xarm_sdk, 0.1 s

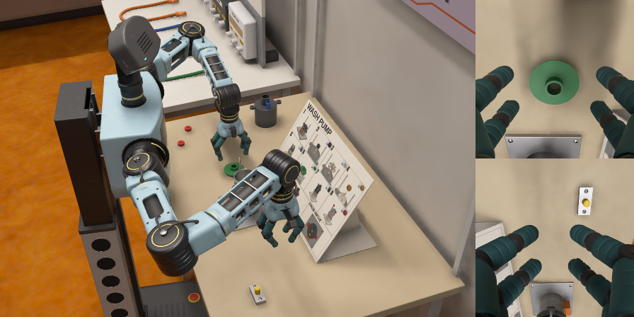R 386 -364 205, 0 0 -100, -99 -17 0, 27, tips 19 -22 131, 19 21 131, -19 21 131, -19 -21 131. L 326 171 71, 0 0 -100, 99 17 0, 73, tips 19 44 131, 19 -44 131, -19 -44 131, -19 44 131. Base. Camera 179 -1376 1277, 8 78 -62, 99 -14 -4
right.set_servo_cartesian([385.7, -363.9, 204.7, 180.0, 0.2, -80.3])
right.set_gripper_position(206)
right.move_thumb(18.6, -21.9, 130.9)
right.move_index(18.6, 21.3, 131.1)
right.move_middle(-18.6, 21.1, 131.1)
right.move_ring(-18.6, -21.2, 131.1)
left.set_servo_cartesian([325.9, 170.9, 70.9, 180.0, -0.1, 99.9])
left.set_gripper_position(554)
left.move_thumb(19.0, 44.5, 130.8)
left.move_index(18.6, -44.5, 131.2)
left.move_middle(-18.6, -43.7, 131.0)
left.move_ring(-18.6, 44.4, 131.1)
base.move(0.0, 0.0, 0.0)

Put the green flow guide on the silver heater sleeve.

right.set_servo_cartesian([385.7, -364.0, 204.8, 180.0, 0.1, -80.3])
right.set_gripper_position(209)
right.move_thumb(18.6, -22.0, 130.9)
right.move_index(18.6, 22.1, 131.0)
right.move_middle(-18.6, 20.6, 130.9)
right.move_ring(-18.6, -21.0, 131.0)
left.set_servo_cartesian([326.4, 167.5, 64.7, 180.0, -0.1, 99.9])
left.set_gripper_position(555)
left.move_thumb(18.7, 45.2, 130.7)
left.move_index(18.6, -45.1, 131.1)
left.move_middle(-18.6, -44.8, 130.9)
left.move_ring(-18.6, 44.5, 131.0)
